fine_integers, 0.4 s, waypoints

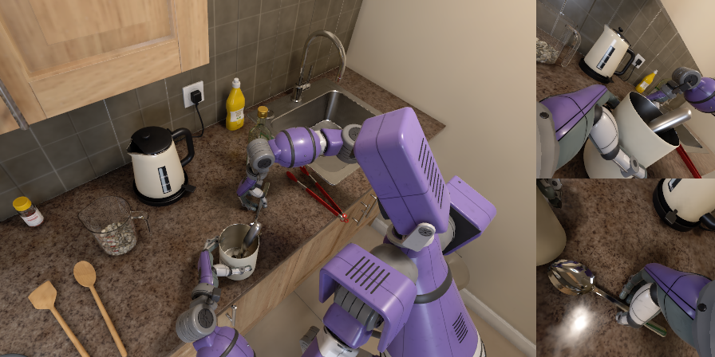R 500 101 23, -45 -31 -84, 69 48 -54, 24, tips 15 27 124, 24 66 125, 7 66 125, -10 40 66. L 401 289 80, 1 -96 -29, -100 -1 -1, 96, tips 15 20 118, 21 -98 126, 4 -99 126, -13 -98 121. Camera 76 569 894, 43 -50 -76, -67 -74 10
50009,10079,2291,-12854,-24693,7252,2388,1466,2734,12445,2376,6638,12484,655,6606,12493,-983,4030,6609,40079,28861,7998,14284,-14267,10604,9600,1533,1955,11800,2101,-9833,12648,385,-9947,12585,-1255,-9808,12116

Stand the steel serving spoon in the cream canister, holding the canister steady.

49854,9992,1928,-12839,-24674,7283,1021,1469,3483,12447,2371,6068,12571,651,5850,12574,-986,4044,6573,40055,28854,7997,14282,-14264,10588,8819,1511,1584,11949,2015,-9420,12731,384,-9926,12586,-1265,-9872,12123
